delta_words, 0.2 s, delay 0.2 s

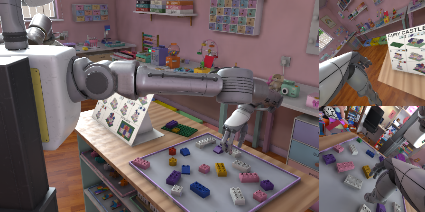R 296 554 994, 0 100 1, -81 0 -59, 53, tips 13 16 134, 26 85 135, 7 86 135, -11 43 71. L -463 319 1333, 0 100 0, -10 0 -99, 104, tips 9 10 133, 25 -112 135, 6 -113 135, -11 -113 131. Base. Camera 634, 0 36 93, 100 0 0

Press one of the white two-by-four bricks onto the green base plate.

R right 21 down 15 near 33 ccw 7t500500500i500500500m500500500r500500500 L right 0 tipaway 0 B500500500
